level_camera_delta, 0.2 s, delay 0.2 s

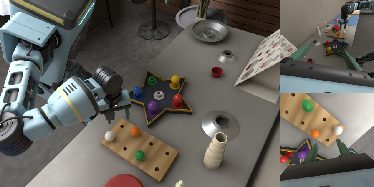R -136 701 481, 0 100 -1, -97 0 -25, 60. L 141 509 984, -11 35 -93, -92 32 23, 110. Base. Camera 838, -6 76 65, 100 8 0

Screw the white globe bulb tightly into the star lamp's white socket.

R456521475500414501500 L500500500 B500500500
